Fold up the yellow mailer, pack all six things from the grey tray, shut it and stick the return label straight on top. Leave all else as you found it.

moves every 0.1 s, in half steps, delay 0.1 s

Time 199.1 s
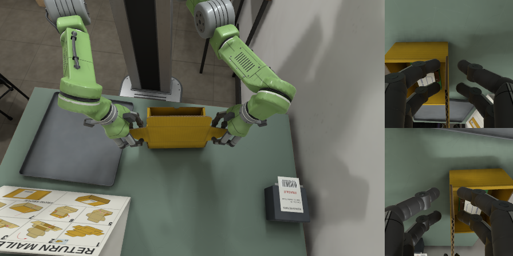C565 R473666318533594503496499600022t519481647i518519647m482519647r482481647e427612390 L540666321466594499501499400022t518519647i518481646m482481647r482519646e529612392

hold
R498498504503512498500t500504500i500497500m500497500r500503500 L499498503504488502500t500497500i500502500m500503500r500498500
R499498506508526497500t500505498i500494498m500494498r500506498 L498498504509474503500t500496499i500505499m500505499r500495499
R497498507509534496500t500514494i500480492m500480492r500520492 L499498506511466502500t500486494i500520492m500521492r500480492
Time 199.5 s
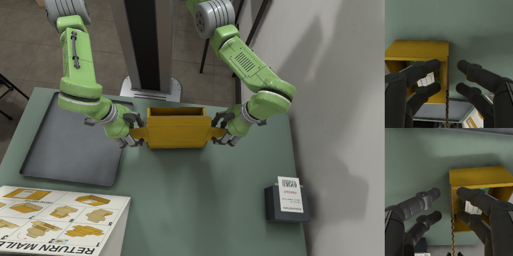C565 R473666318534594502502497600018t519483647i518517647m482517647r482482647e427612390 L540666321465594499507502400019t518517647i518482646m482482647r482518646e529612392

R497498507509536496500t500502499i500498499m500498499r500502499 L497498507512464504500t500499500i500501500m500501500r500499500
R497498507512536497500t500507498i500490496m500490496r500510496 L497498507511462505500t500492497i500511496m500512495r500489496
R496498505512538497500m500491496 L499496506511462505500t500495499i500504499m500507498r500495499
R499498506509536496500t500507497m500489496 L497498507511464505500m500507497
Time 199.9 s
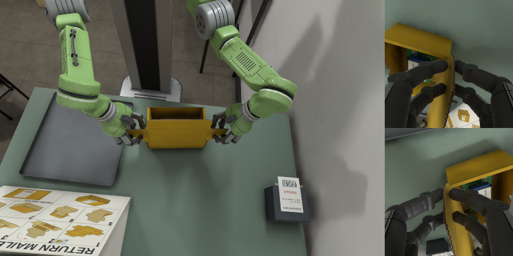C565 R473666319537593500528489595000t519489644i518506642m482511644r482494642e426612392 L540666322463593497533510406001t518510644i518493643m482491644r482507643e529614393

R499498506507534495500t500505499i500498500m500492498r500501501 L498498508511466505500t500498500i500499501m500504499r500501501
R498498508505536494500t500502500i500502502m500495499r500497502 L497498509508464504500t500499500i500496502m500502499r500503501
R500498510505538494500t500501500i500504502m500496499r500495502 L495498511505462507500t501500500i500495502m500501500r500505502
R502500511505538494500t500500501i500505502m500497499r500495502 L495498511503462508500t500501501i500495502m500501500
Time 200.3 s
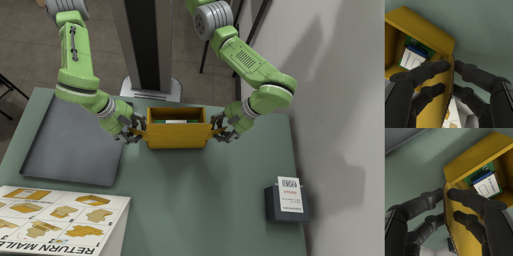C565 R473665319539592495552483584001t518489645i518506643m482513646r482494643e425613396 L540665323461592493556518419003t518511645i518492644m482488645r482507644e529617395

R502500511503536493500t500499501m500497499r500495502 L495498511505462507500m500501500r500504502
R504498509503536493500i500504501m500498499 L492498510503462505500i500497501m500501500r500503501e491516526
R506498508502536496500i500503501m500498499r500497501 L490498510501464504500
R508498509502536496500t500501499m500498499 L488498508499462503500t500499499m500501499r500502500
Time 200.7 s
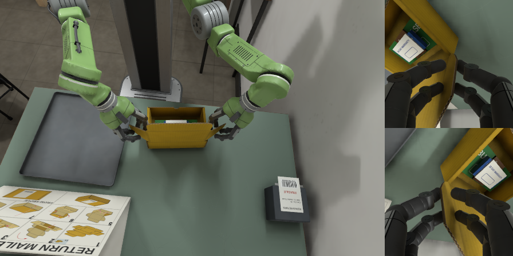C565 R474665321540591485573478564010t518485647i518511645m482516647r482488645e424616403 L539665324461590482577522440011t518514647i518488645m482486647r482512646e527623402

R508498509499538496500i500502501r500498501 L488498508502462503500i500498500
R507496507499538496500 L488496508502462503500
R510496508502536496500 L487496506501462504500i500499501m500501500
R511496505502536496500t500504499i500499499m500495498r500501499 L486496505501462504500t500495498i500503499m500505498r500497499
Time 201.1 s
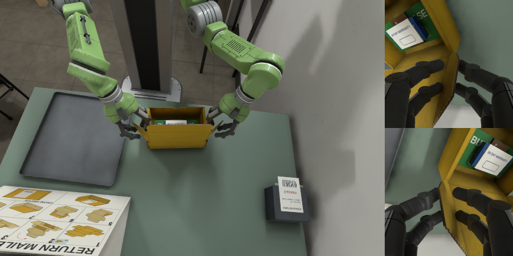C565 R476665322537590476586476545013t518484647i518513646m482516646r482487646e424618408 L537665325465590473589524461014t518516647i518486646m482485646r482514646e524627407

R512496504501536494500i500497499m499494498r500502499 L485496503503462505500t500493498i500506498m500508497r500494498
R512496504503536493500t500505498r500502499 L483496504503462505500
R512496504503536493500r500502499 L485496503502462506500i500503499r500498499
R511496505503536493500r500501500 L485496503502462506500t500497499i500499501m500504499r500501501
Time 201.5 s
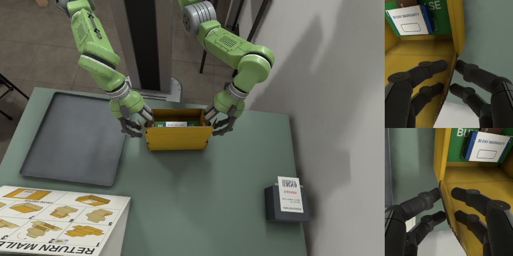C565 R478664322533589469594472520009t518485646i518511645m482515646r482488645e425618411 L535664325470589466595527488006t518513646i518491644m482487646r482509644e520631412

R512496504501536494500t500503499m499496499 L485496503502464506500t500499499i500497501m500503499r500503501
R513494501501536497500i500501500 L484494501501464504500i500497501m500502499r500503501
R514496500501536497500 L482496498499462503500t500499500i500497501r500503501
R515496497501536497500m499497499r500499501 L481496496499462503500m500501500
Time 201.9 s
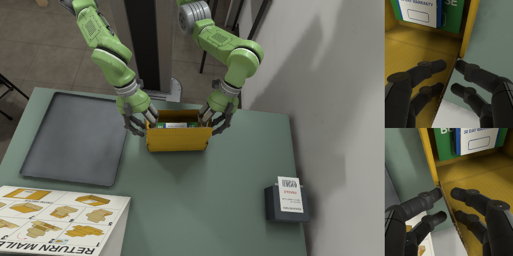C565 R481664322526589462595470495009t518485646i518511645m482514646r482489645e427618413 L532664325477589459594531514010t518515646i518489645m482486646r482511645e517634416

R512496499499530498500t500502500i500502501m499498500r500498501 L483498500499470503500i500498501r500502501
R501496504496502501500m499499500 L495498503496496498500
R490498510492474503500i500502501m499500500r500498500 L504498509492524496500m500500499
R483500511489462505500 L512498514491538494500i500499500m500499500r500501500
